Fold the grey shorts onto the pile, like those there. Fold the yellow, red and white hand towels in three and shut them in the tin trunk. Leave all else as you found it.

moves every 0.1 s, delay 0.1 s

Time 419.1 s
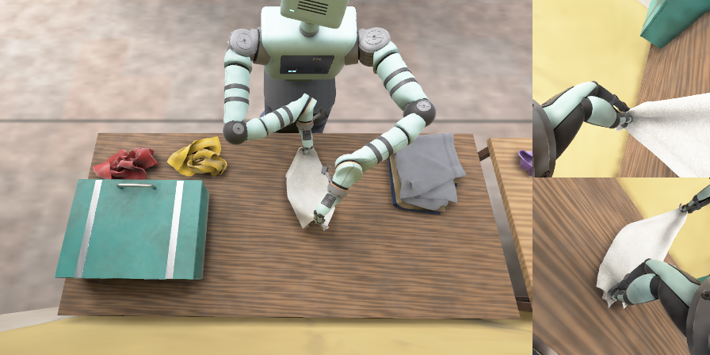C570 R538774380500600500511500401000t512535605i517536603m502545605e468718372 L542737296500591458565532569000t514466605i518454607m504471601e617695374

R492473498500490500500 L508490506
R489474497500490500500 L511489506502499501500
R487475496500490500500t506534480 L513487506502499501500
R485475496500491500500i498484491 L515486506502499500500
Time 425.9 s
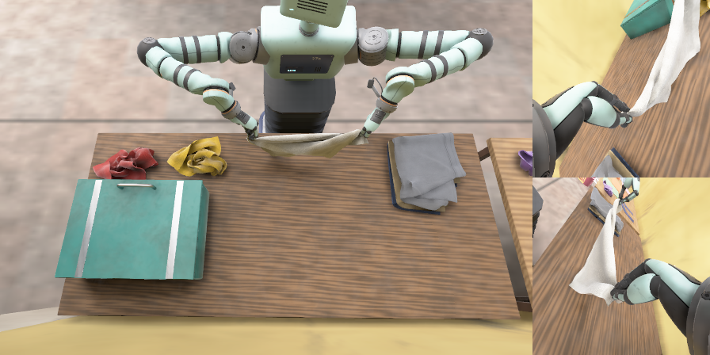C570 R483725370500600491589496455000t511537604i517536603m502546606e403688427 L582725370500600500551500586000t513466605i518454606m504471601e662684422

R500513495498500500500 L501514495498500500500e502519492
R500513490 L500514490497501500500
R500513486498500500500 L500514486497501500500
R500514483 L500514483497501500500
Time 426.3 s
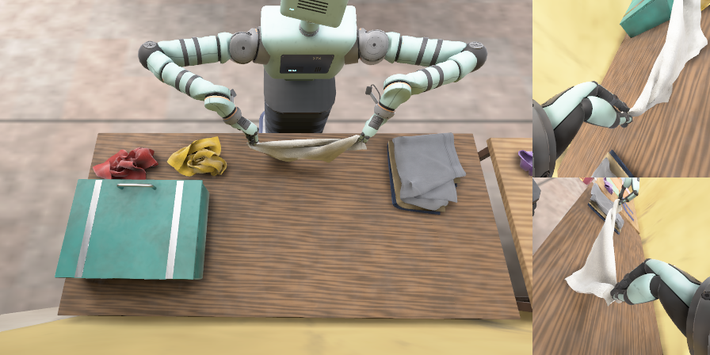C570 R483732367500599489589495455000t511537604i517536603m502547606e403693423 L583732366500600496552503585000t513466605i518454606m504471601e662691419

R500513480498500500500 L500513481497501499500
R500512479 L500512479497501499500
R500512478498500500500 L500512478497501500500
R500512477497500501500 L500511477497501500500
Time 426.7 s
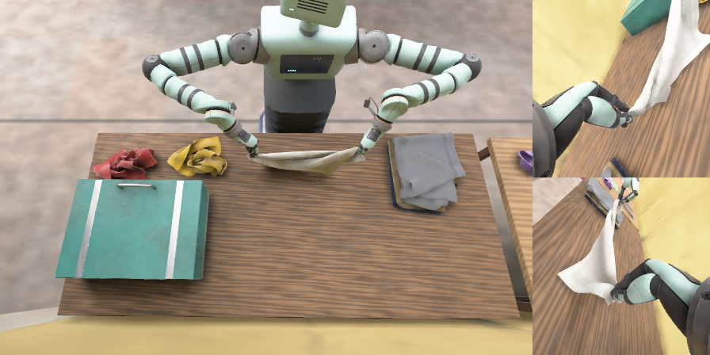C570 R483737358500599488589494455000t511537604i517536603m502547606e404699418 L582738358501600493553506584000t513466605i518454606m504471601e661696415

R500511477 L501512477497501500500
R500511477498500500500 L500512477497501500500
R500512477 L500511478497501500500
R500512479498500500500 L500512479497500500500
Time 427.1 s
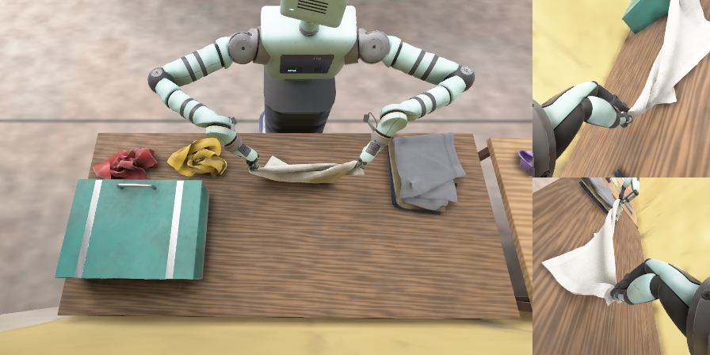C570 R482744346500599485589493455000t511537604i517536603m502547606e408708410 L582744346500599489555509583000t513466605i518454606m504471601e658705408

R501512481497500500500 L500512481497500500500
R500512482 L500512482
R500512483498501500500 L500511482498501500500
R500512482498500500500 L500511482
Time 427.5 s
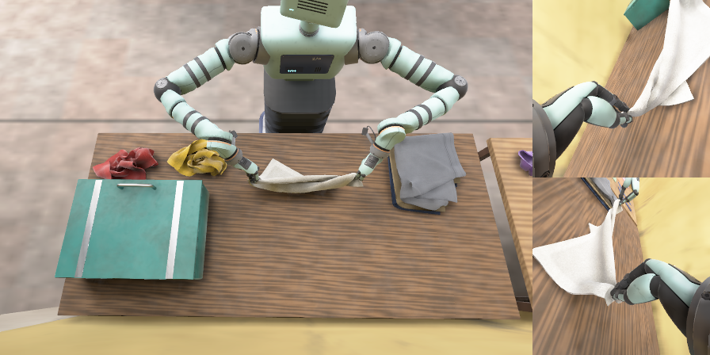C570 R483749338500599483589492456000t511537604i517536603m502547606e410712407 L582750338500599486555511583000t513466605i518454606m504471601e656709405

R500513482498500500500 L500512483498501500500
R500513482498500500500 L500512483
R500512483498500500500 L501512482498500500500
R501512483498500500500 L501512482
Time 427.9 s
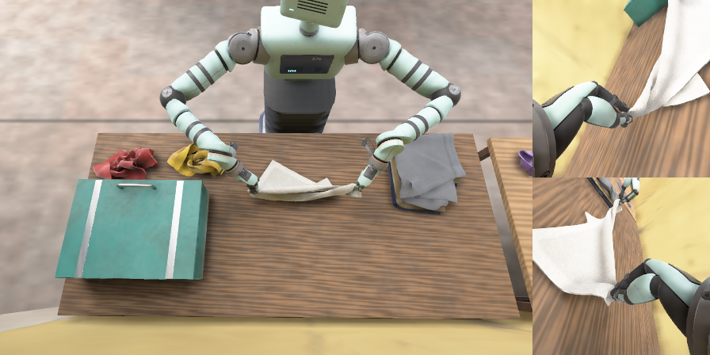C570 R482757328500598480589491456000t511537604i517536603m502547606e415719402 L582756328500599484556513582000t513466605i518454606m504471600e652716401

R501512482498501500500 L500511483498501500500
R500512482498501501500 L500511482
R500512483498500501500 L500511482
R500512483498500500500 L500511482498500499500
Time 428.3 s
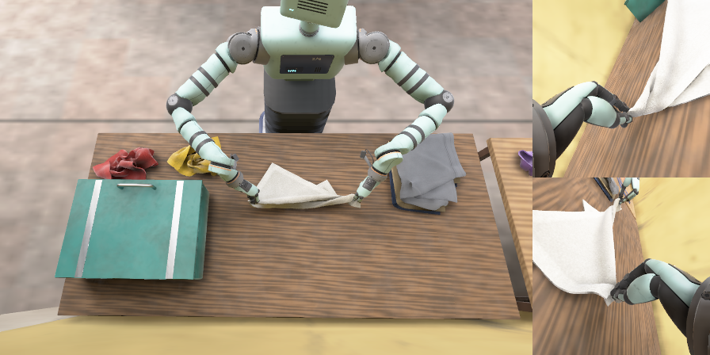C570 R483763320500598478589490456000t511537604i517536603m502547606e420724397 L582762319500598482557515581000t514466605i518454607m504471600e648720397

R500512482498500500500 L500511483
R500511483498500500500 L500511484498501500500
R500510485498500500500 L500509485
R500507488498500500500 L500507488
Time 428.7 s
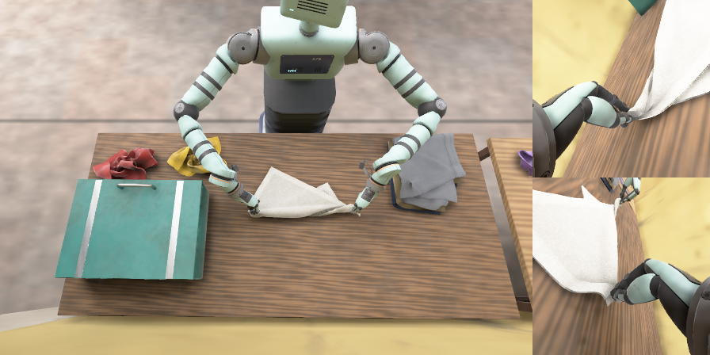C570 R482769312500597476589489456000t511537604i517536603m502547606e425728394 L582768311500598480558516580000t514466605i518454607m504471600e644724394

R500505492 L500505491499500500500
R500502496
L500499500
hold
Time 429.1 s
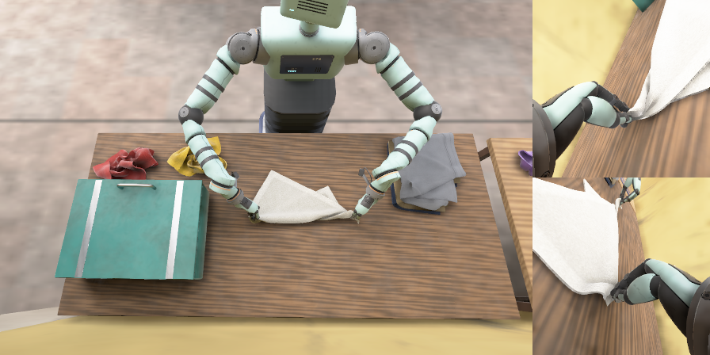C570 R482771308500597475589488456000t511537604i517536603m502547606e428729393 L582770308500598480558517580000t514466605i519454607m504471600e642725393

hold
L499500501
L499501500t502476488i498517492m499493502
L500501500t500501498i499493500m498471508
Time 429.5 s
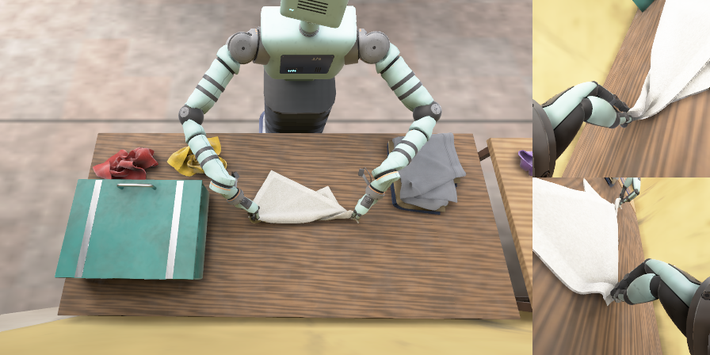C570 R482771308500597475589488456000t511537604i517536603m502547606e427729393 L582771308500598480558517580000t513466605i518454607m504470601e642726392

L501501501t499523501i500480500m499461506
L500502501t500529501i500478499m498464504
L500502500t500528500i500477497m501478498
L500502500t500513499i500488498m501490498
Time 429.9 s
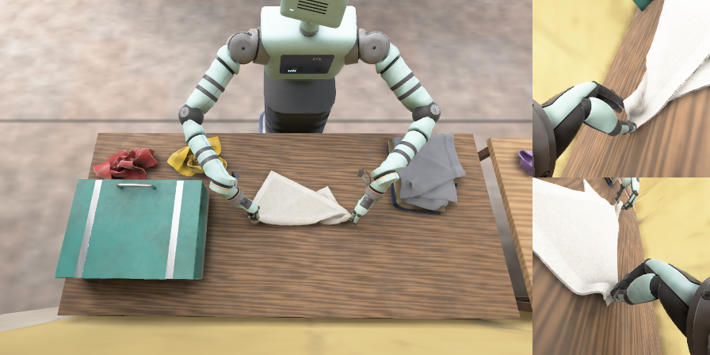C570 R482771308500597475589488456000t511537604i517536603m502547606e427729393 L582772307500598480558517580045t513489606i517432606m502431606e641727392

L500502501i500496499m501496499
L500502501
L500501501
L500500501
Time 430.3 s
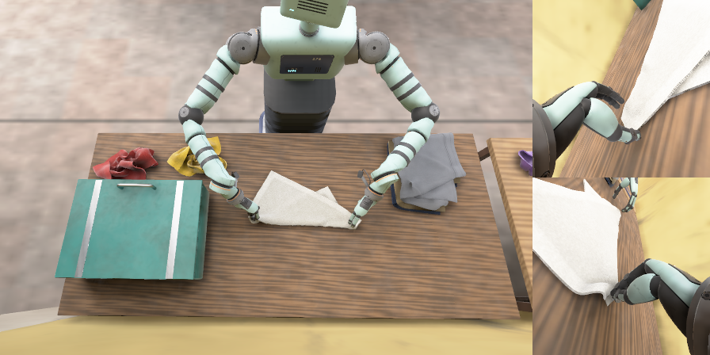C570 R482771308500597475589488456000t511537604i517536603m502547606e427729393 L582774307500598480558517580054t513494605i517427605m503428605e641727392

hold
hold
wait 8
L500491501
L500484502
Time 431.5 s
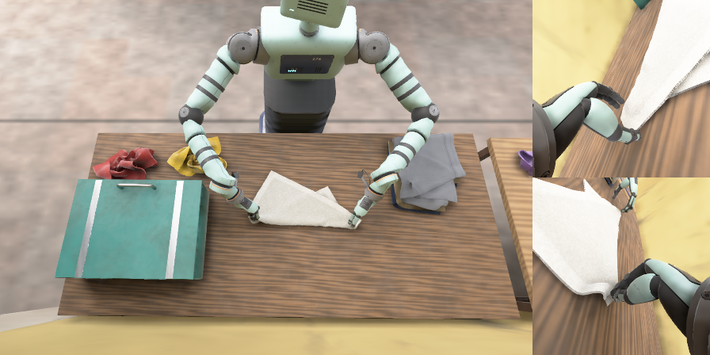C570 R482771308500597475589488456000t511537604i517536603m502547606e427729393 L582773307500598480558517580054t513494605i517428605m503428605e641727392

L500481502
L501481502
L501481502
L501482502
